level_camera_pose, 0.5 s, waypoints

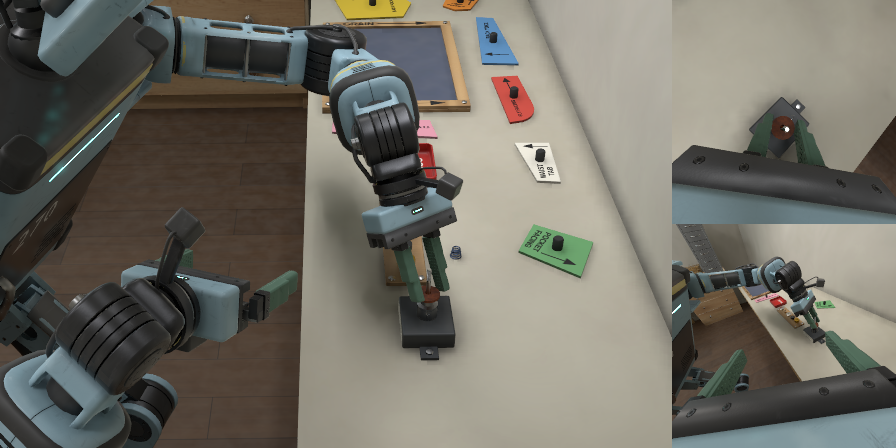R -110 615 762, 38 36 85, 92 -6 -39, 110. L 113 810 970, 27 87 -42, -84 0 -54, 31. Base. Camera 884, -1 59 81, 100 1 0
R473654440538536585592494461110 L528703492527587458416500446031 B500500500

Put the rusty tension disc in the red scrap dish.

L529691493527587458416500446000
